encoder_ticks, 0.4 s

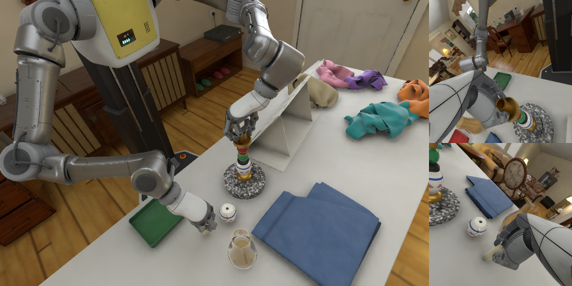R joints 12 49 -34 104 25 -53 38, 595 -366 864, 0 0 -100, 99 10 0, 14, tips 16 33 134, 25 62 135, 6 64 135, -11 47 61. L joints 79 12 -68 61 112 -78 -76, 615 -128 1032, 0 0 -100, 69 72 0, 26, tips 15 -29 134, 26 -72 134, 7 -72 134, -11 -44 62. Torso joints 863. Camera 848 -565 1492, -44 56 -70, 85 51 -12
2181,2607,1666,3227,2331,1441,2480,14,16,33,134,25,62,135,6,64,135,-11,47,61,2945,2189,1276,2740,3326,1161,1181,26,15,-29,134,26,-72,134,7,-72,134,-11,-44,62,863

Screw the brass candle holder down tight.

2181,2607,1666,3225,2332,1444,2479,0,13,41,132,25,58,134,6,61,134,-11,47,61,2939,2334,1145,3042,3115,1521,1811,30,15,-27,133,26,-73,134,7,-74,134,-11,-44,63,864
